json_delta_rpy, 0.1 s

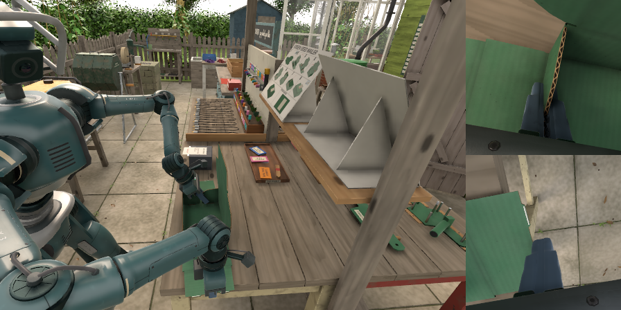R 515 -278 33, 0 -1 -100, 8 -100 1, 0. L 499 110 21, 55 3 -84, 7 -100 1, 3. Base. Camera 498 -664 648, 11 87 -48, 99 -10 5

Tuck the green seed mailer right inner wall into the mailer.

{"right": {"position": {"x": 2.4, "y": -0.7, "z": -11.8}}, "left": {"grip": 0.00}}
